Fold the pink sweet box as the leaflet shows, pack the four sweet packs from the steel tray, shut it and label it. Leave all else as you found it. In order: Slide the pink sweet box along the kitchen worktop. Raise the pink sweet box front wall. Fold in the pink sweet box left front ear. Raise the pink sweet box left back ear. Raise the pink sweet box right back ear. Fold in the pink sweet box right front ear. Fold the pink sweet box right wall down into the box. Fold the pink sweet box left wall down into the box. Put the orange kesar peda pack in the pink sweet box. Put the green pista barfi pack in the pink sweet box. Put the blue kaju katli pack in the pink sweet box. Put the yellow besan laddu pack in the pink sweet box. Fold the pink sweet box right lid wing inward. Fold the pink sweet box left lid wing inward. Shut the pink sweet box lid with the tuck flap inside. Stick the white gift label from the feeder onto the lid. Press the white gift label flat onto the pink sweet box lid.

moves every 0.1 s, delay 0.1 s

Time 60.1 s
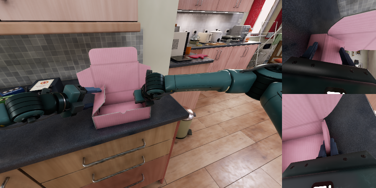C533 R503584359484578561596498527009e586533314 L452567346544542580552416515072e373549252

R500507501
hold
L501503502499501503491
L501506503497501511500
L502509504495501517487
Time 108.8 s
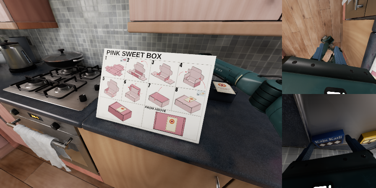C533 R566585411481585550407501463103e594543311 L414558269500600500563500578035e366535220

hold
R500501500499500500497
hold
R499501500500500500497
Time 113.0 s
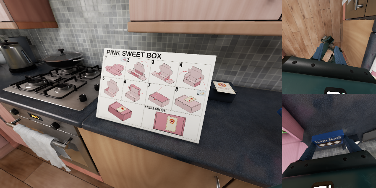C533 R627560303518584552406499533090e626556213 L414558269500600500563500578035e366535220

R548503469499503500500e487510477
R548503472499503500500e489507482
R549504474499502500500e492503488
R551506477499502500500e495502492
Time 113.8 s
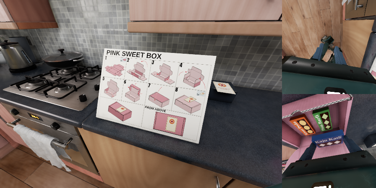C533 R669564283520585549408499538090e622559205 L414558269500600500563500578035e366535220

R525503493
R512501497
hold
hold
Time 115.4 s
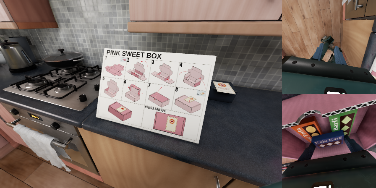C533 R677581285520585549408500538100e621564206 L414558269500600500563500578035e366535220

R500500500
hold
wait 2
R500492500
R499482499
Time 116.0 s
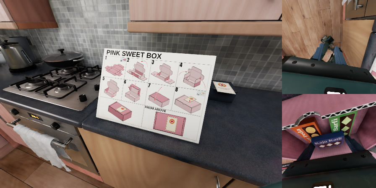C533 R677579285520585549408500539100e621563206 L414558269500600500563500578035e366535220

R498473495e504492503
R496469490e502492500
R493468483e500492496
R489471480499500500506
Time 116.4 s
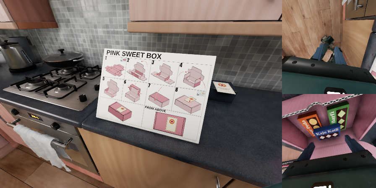C533 R675566280520585549408500539100e622560205 L414558269500600500563500578035e366535220

R484478488499499499500
R478485500498498499500
R467489514497497499500
R459491523496497498500e504496505
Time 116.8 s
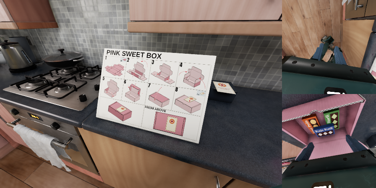C533 R664559282521586547407503536106e621557203 L414558269500600500563500578035e366535220

R454492528496496498500e507495510
R454492529497496499500e509493513
R455493529497495499500e511490518
R454494531497495499500e512487520
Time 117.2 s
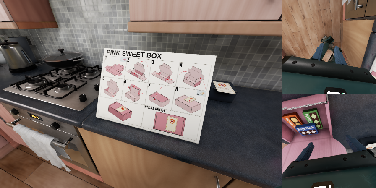C533 R644556294520588544405507530106e625554209 L414558269500600500563500578035e366535220

R455495532497495499500e512479521
R455496533498494500500e512478525
R456497535499494501500e513485532
R457498536500494501500
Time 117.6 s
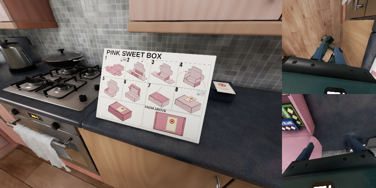C533 R625554308517589543403508522106e630545220 L414557269500600500563500578035e366534221

R458499537500493501500
R458500538500493501500
R459502539501493501500
R460503541502493501500
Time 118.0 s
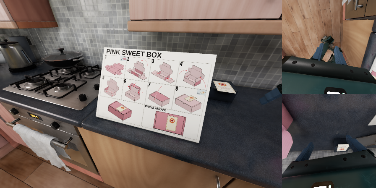C533 R610554322513589544401508513106e633541239 L414557269500600500563500578035e366534221

R462504542503492502500
R463505543504491503500
R464507543504491503500
R463508543504490504500e493498537
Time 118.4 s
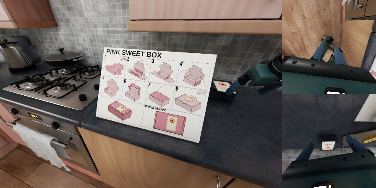C533 R592557343503587550400503500106e632540258 L414557269500600500563500578035e366534221

R463510543504488506500e491499533
R464510543504486507500e489501531
R464512543504485506500e488503531
R463511543505486506500e486503531
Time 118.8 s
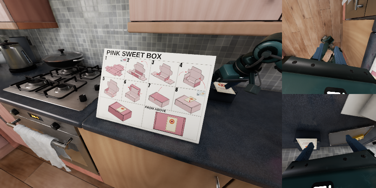C533 R576563361485584553402495480106e627542273 L414558269500600500563500578035e366535220

R463511542505487506500e485504531
R462511541506488506500
R462511540506490504500
R461511539506492503500
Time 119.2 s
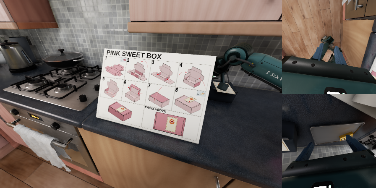C533 R559568378470578555407490464106e620544287 L414558269500600500563500578035e366535220

R461511538506493502500
R461511537507494501500
R460511536507496500500
R458510535507498499500
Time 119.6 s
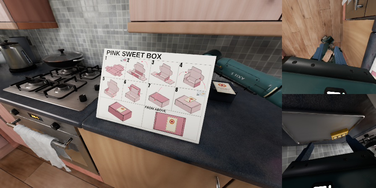C533 R544573392464573558411491456106e607548301 L414558269500600500563500578035e366535220

R459509533507500498500e465503527
R461509531507501497500e465500524
R470506524506501497500
R481504516504501498500
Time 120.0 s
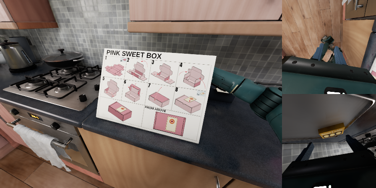C533 R527576404467569564410498456106e593548311 L414558269500600500563500578035e366535220

R493501508
hold
hold
hold
R498504500501500500497
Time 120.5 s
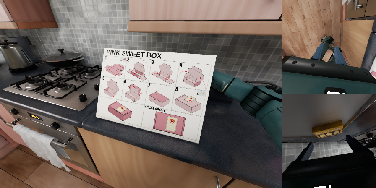C533 R525577406468568566410500456106e591548312 L414558269500600500563500578035e366535220

R497509500
R496513500
R498515500
R499514500
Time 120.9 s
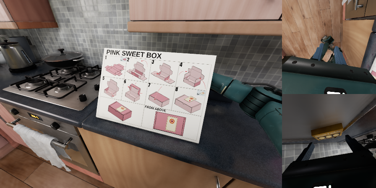C533 R524581406468568566410500456103e590551312 L414558269500600500563500578035e366535220

R500510500
R500506500499500500497
R500502500500500500497
R500500500500500500500
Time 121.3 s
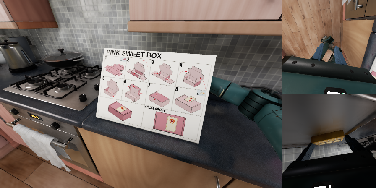C533 R524584406468568566410500456100e590552312 L414558269500600500563500578035e366535220

R500499500500500500497
hold
R500500500500500500497
hold
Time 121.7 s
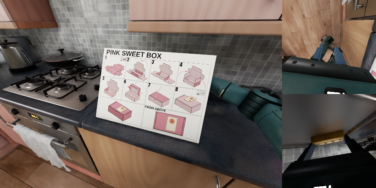C533 R524584406468568566410500456094e590552312 L414558269500600500563500578035e366535220

R500500500500500500497
hold
R500500500500500500497
hold
R500500500500500500497
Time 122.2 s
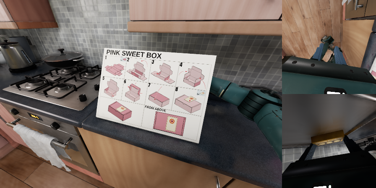C533 R524584406468568566410500456090e590552312 L414558269500600500563500578035e366535220

hold
R500500500500500500497
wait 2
R500492500
R501484500
R503478498
R507480495
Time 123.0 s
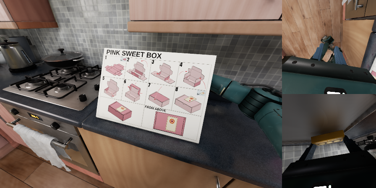C533 R525578405468568566410500456090e591550312 L414558269500600500563500578035e366535220

R516485488499500501500
R525493480498500503500
R535496473497500504500
R540497469497500504500
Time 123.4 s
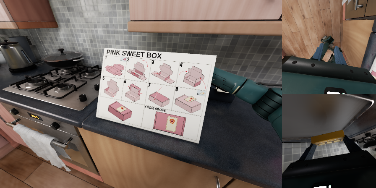C533 R534575398466569564410496456090e601549305 L414558269500600500563500578035e366535220

R541496466497500504500
R540496464497500503500
R538495463497500503500
R536493461498501502500
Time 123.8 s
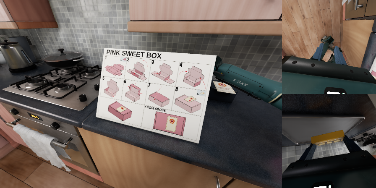C533 R554572381462569561410489457090e617548290 L414558269500600500563500578035e366535220

R534492459498501501500
R532490458497502501500
R529489456497502501500
R526488454498503500500
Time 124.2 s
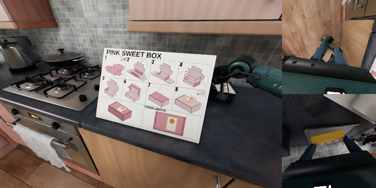C533 R567568363463571561409487461090e628544271 L414558269500600500563500578035e366535220

R522487453498503498500
R519486452498503498500
R515485452499504497500
R512485455499504497500e505496458
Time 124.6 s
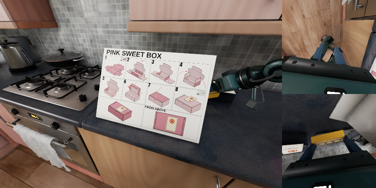C533 R574562345468572561407489465090e633539251 L414558269500600500563500578035e366535220

R508488465499503498500
R505492478499502499500
R503496489
hold
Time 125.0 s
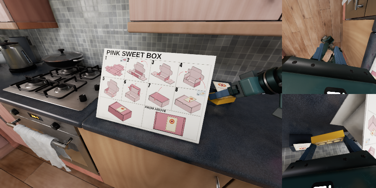C533 R576559334472574562406491469090e633539241 L414558269500600500563500578035e366535220

hold
hold
B499499499
B497496497
B494491493
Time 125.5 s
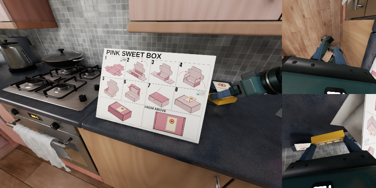C533 R576559334472574561406491468090e633539242 L414558269501600500563500578035e366535220

B491485489
B487480486
B484476483
B482473480
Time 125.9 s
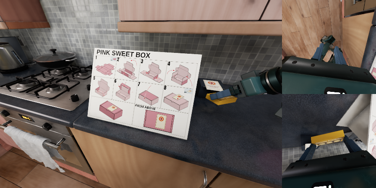C533 R576559334472574561406491468090e632539243 L414558269500600500563500578035e365535220

B480470478
B477466476
B476464474
B475463473
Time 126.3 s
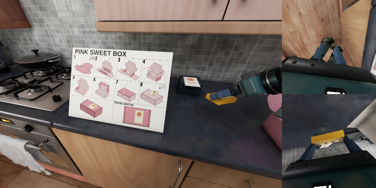C533 R576559334472574561406491468090e633539241 L414558269500600500563500578035e366535220

B475464473
B475463473
B476464474
B476465474
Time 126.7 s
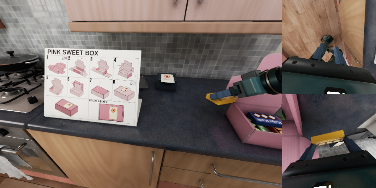C533 R576559334472574561406490468090e631539243 L414558269500600500563500578035e364535220

B478467476
B479469478
B482473480
B485477483
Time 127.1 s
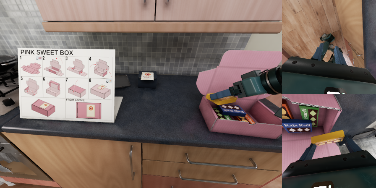C533 R576559334472574561406490468090e633539241 L414558269500600500563500578035e366535220

B488482486
B491486490
B494491493
B497495497
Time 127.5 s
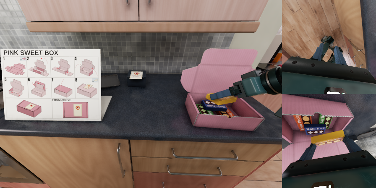C533 R576559334472574562406490468090e633539241 L414558269500600500563500578035e366535220

B499497498
B498495497
B497490494
B496485491
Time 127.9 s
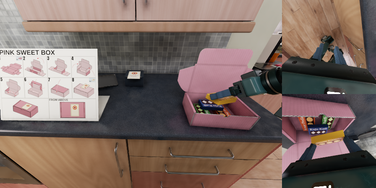C533 R576559334472574561406491468090e634539241 L414558269501600500563499578035e367535220

B495481487
B493477485
B492473483
B491470481
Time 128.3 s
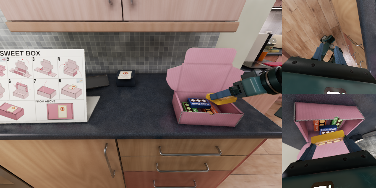C533 R576559334472574561406491468090e634539241 L414558269501600500563499578035e367535220

B490467479
B489465478
B489463476
B489462475
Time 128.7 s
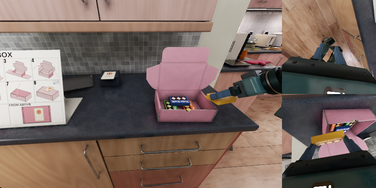C533 R576559334472574561406491468090e633539241 L414558269500600500563500578035e366535220

B489462475
B488462476
B488463476
B489464477
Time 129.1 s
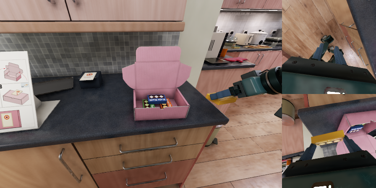C533 R576559334472574561406491468090e631539243 L414558269500600500563500578035e364535219

B490465478
B490467479
B491470480
B492474483
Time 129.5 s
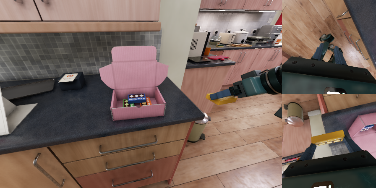C533 R576559334472574561406490468090e633539241 L414558269500600500563500578035e366535220

B494477486
B495481488
B496485490
B497490493
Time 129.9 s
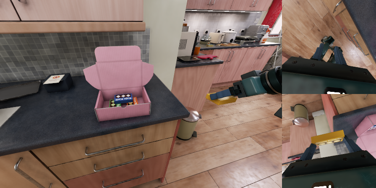C533 R576559334472574561406490468090e633539242 L414558269500600500563500578035e366535220

B498494496
hold
hold
hold
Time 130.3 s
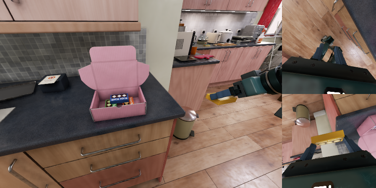C533 R576559334472574561406491468090e633539241 L414558269500600500563500578035e366535220

R492500502
R482499504
R467499507501501499500
R454499509501502499500
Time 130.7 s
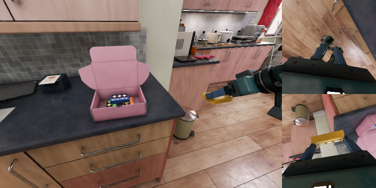C533 R569559336473574562405491469090e633539249 L414558269500600500563500578035e366535220

R447499510501502499500
R447499510501502499500
R446500510501502499500
R446501509501502499500e466504567
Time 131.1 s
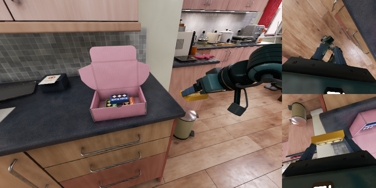C533 R544558341476573564404494472090e625543278 L414558269500600500563500578035e366535220

R445501508501501499500e459500563
R445501507501501499500e453499557
R445503506501502499500e449499551
R445503504501502499500
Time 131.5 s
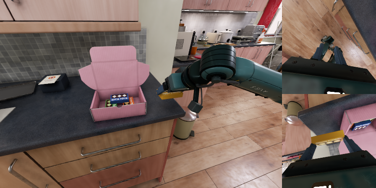C533 R520560343480573566403496475090e606543302 L414558269500600500563500578035e366535220

R445503503501502499500
R445505502500502499500
R444506500500502499500
R445506499500502499500
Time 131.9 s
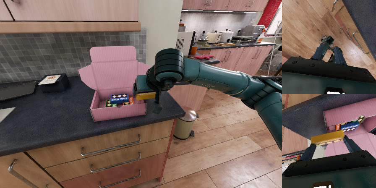C533 R497562344484573566402498478090e581542316 L414558269500600500563500578035e366535220

R446506498500501499500
R450506497500501499500
R462505497500501499500
R475504498500501499500
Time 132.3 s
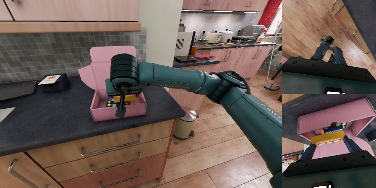C533 R478564343487573567402500480090e559541320 L414558269500600500563500578035e367535220

R488502499
hold
hold
hold
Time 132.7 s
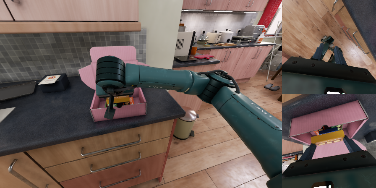C533 R476564343487573567402500481090e555541320 L414558269500600500563500578035e366535220

R499506503
R499513506
R499523509
R498529511e504511500
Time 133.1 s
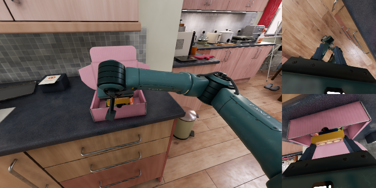C533 R476570345487573567402500480090e556543320 L414558269500600500563500578035e366535220

R498528509
R499520506
R500514502
R500511501500500500510
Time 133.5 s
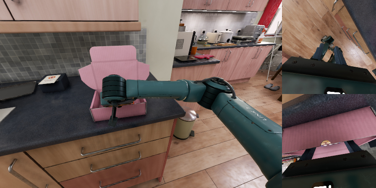C533 R475579348487573567402500480090e557547320 L414558269500600500563500578035e366535220

R500507500
hold
hold
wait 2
R500491500 L501500503500499500503
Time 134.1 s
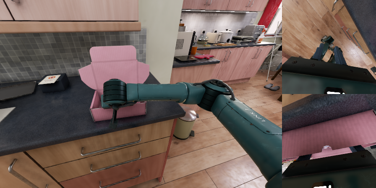C533 R475581348487573567402500480100e557548320 L414558269500600500563500578035e366535220

R500481499 L502500507500498499500
R501472494 L503500514501497498500
R502467487 L504500520501495497500
R504466480e500478500 L507500527501493496500
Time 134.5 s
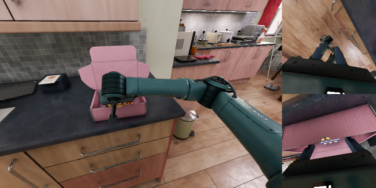C533 R476572346487573567402500480100e556543320 L415558274502600501560498580038e367534224

R507470478500499499460e504472499 L508500531502492496500
R511478486500495498460e512476498 L508501533502492496500
R515488496499491496460 L508501533502491495500
R521494504498487494460 L508500534502491495500
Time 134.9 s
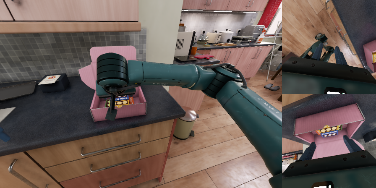C533 R480560339484574566404503474077e561534320 L418558288509599504548492587038e368532234

R525496508498484492460 L508500534502492495500
R527495510499483492500 L508500534502492495500
R527495510499482492500 L508500534502491496500
R527496510498482492500 L507500534502491496500
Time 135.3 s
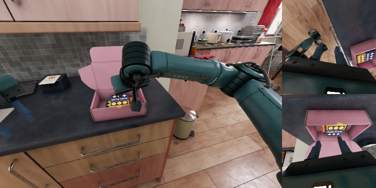C533 R490559342478577560412511454046e576534317 L421558301515599507538488592038e370531243

R527496510498482491500 L508499534502491495500e508494519
R526496510499482491500 L507499534502491495500
R526495510499482492500 L506499534502492496500
R526495511498483492500 L506499534502492496500
